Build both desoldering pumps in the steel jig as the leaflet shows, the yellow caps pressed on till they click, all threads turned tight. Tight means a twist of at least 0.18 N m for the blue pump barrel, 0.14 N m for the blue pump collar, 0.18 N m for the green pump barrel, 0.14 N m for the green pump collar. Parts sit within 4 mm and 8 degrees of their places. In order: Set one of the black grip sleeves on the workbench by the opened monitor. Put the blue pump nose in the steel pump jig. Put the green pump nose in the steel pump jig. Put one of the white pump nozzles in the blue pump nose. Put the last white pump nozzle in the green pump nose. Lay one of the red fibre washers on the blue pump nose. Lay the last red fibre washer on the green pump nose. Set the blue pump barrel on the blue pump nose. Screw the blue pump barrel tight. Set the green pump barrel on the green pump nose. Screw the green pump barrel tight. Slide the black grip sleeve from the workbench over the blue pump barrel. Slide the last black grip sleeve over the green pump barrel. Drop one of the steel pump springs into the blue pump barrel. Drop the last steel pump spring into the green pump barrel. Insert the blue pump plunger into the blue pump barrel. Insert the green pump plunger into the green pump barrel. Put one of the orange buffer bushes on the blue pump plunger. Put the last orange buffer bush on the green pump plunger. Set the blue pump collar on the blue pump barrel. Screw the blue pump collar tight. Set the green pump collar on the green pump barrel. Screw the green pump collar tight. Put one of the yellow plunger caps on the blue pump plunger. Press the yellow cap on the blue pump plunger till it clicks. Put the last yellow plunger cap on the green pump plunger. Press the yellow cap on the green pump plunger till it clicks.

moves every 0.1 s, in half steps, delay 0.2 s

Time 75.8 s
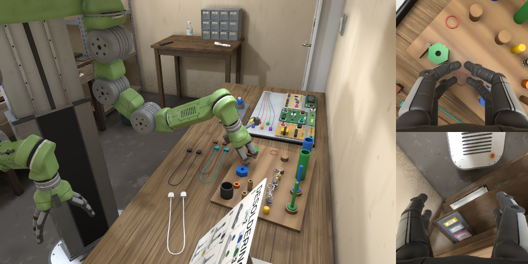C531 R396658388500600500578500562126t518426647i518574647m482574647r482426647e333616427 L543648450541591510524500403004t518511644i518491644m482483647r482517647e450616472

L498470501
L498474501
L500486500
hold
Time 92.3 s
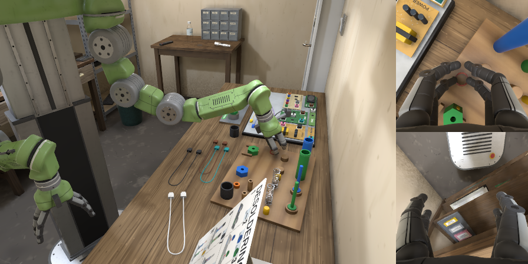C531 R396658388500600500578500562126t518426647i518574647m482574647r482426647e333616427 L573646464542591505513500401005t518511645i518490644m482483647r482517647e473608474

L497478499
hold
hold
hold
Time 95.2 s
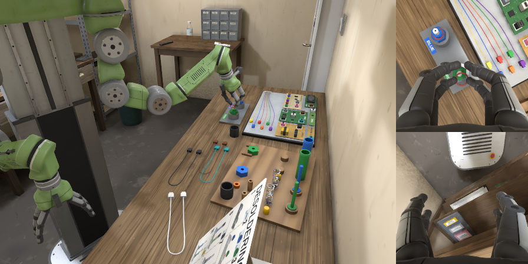C531 R396658388500600500578500562126t518426647i518574647m482574647r482426647e333616427 L541632539532591526563500422005t518511645i518490644m482483647r482517647e458609496

L499514503
L497512499
L497506499
hold
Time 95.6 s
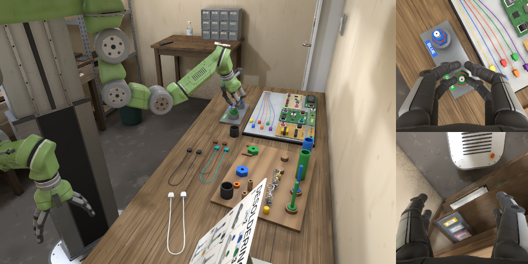C531 R396658389500600500578500562126t518426647i518574647m482574647r482426647e333616427 L542634540532591526563500422005t518511645i518490644m482483647r482517647e457610496

hold
L497502499
L499506498
L499508498
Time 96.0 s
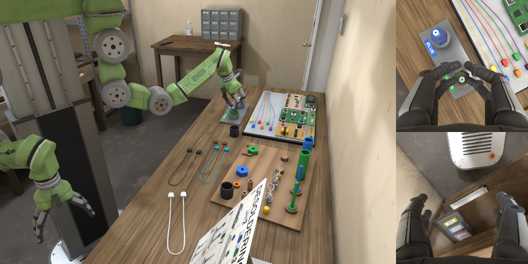C531 R396658388500600500578500562126t518426647i518574647m482574647r482426647e333616427 L542635540532591526563500422005t518511645i518490644m482483647r482517647e457610496

L497506499
hold
hold
hold
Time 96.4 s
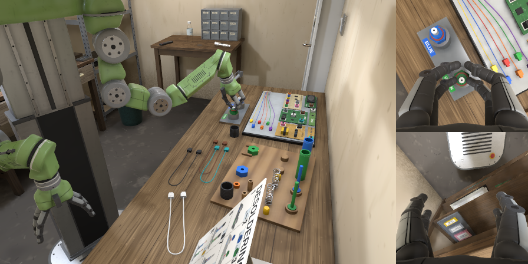C531 R396658388500600500578500562126t518426647i518574647m482574647r482426647e333616427 L542637540532591526563500422005t518511645i518490644m482483647r482517647e457611496

Lt500501500i500499500m500507497r500493497
Lt500505501i500494501m500502498r500498498
Lt500510502i500489503m500496500r500504500
Lt500511502i500488502m500493500r500506500
Lr500507501
hold
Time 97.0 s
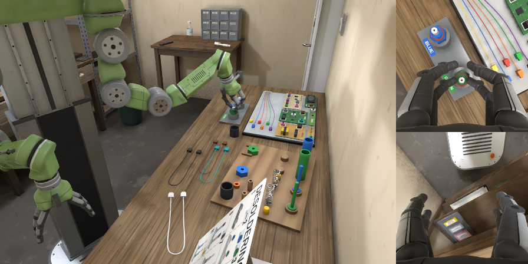C531 R396658388500600500578500562126t518426647i518574647m482574647r482426647e333616427 L542637540532591526563500422026t518521646i518480646m482479646r482520646e457611496

Lt500501500r500502500
hold
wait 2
L501478497499502498500t500506500i500494500m500494500r500506500
L504456491
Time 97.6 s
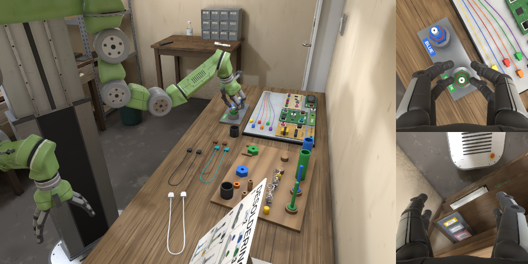C531 R396658388500600500578500562126t518426647i518574647m482574647r482426647e333616427 L542637540532591526563500422030t518523647i518477646m482476646r482523646e457611496

L511444475500504500500
L522446453500508500500m500498500
L534460430500514500500
L545474416500516500500
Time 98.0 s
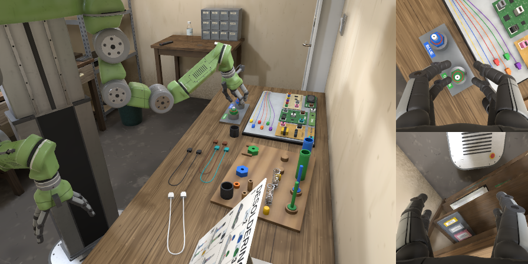C531 R396658389500600500578500562126t518426647i518574647m482574647r482426647e333616427 L546626533534591525559500419042t518529647i518471646m482471646r482529646e460606495

L550482408500518500500
L549486406500518500500
L547486407499518498500
L548484409499518498500
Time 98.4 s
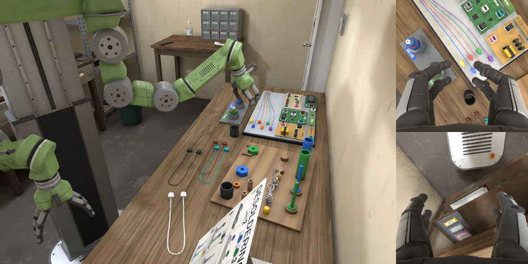C531 R396658388500600500578500562126t518426647i518574647m482574647r482426647e333616427 L555623516536591521549501413042t518529647i518471646m482471646r482529646e466603490

L550484408499518498500
L550482408499518498500
L547484407499520498500
L547484407499520498500
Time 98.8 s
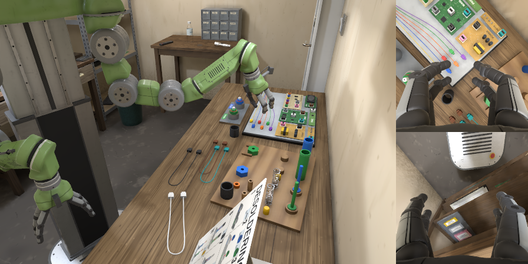C531 R396658388500600500578500562126t518426647i518574647m482574647r482426647e333616427 L568619493539591515536500407042t518529647i518471646m482471646r482529646e474599484

L548484409499518498500
L548482409499518498500
L548484409499518498500
L548484409499518498500
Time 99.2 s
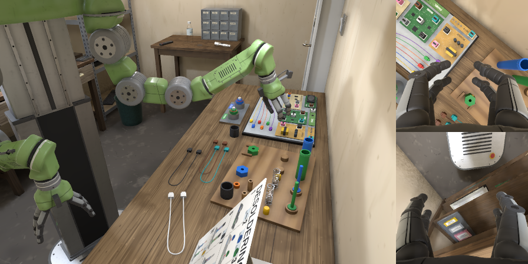C531 R396658388500600500578500562126t518426647i518574647m482574647r482426647e333616427 L578617476540591510524500403042t518529647i518471646m482471646r482529646e483592476

L548484409499518498500
L547484412499518498500
L544490418498518497500
L538496428498516497500
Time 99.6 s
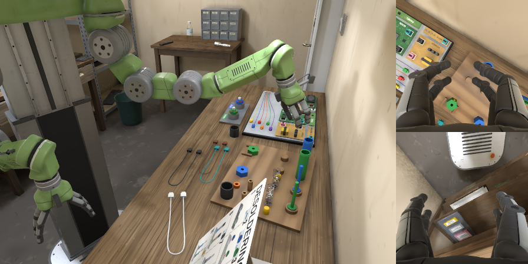C531 R396658388500600500578500562126t518426647i518574647m482574647r482426647e333616427 L589614456541591505511501401042t518529647i518471646m482471646r482529646e492583468

L526504451499510498500
L512508473499506498500
L504508491
hold
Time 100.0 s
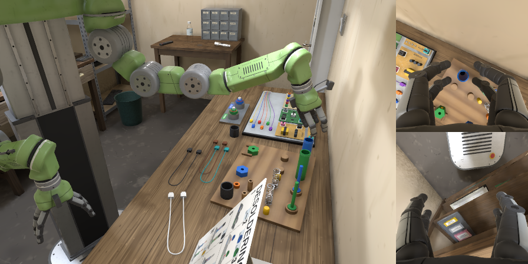C531 R396658388500600500578500562126t518426647i518574647m482574647r482426647e333616427 L595615444542591501503500400042t518529647i518471646m482471646r482529646e497578463

hold
hold
hold
hold
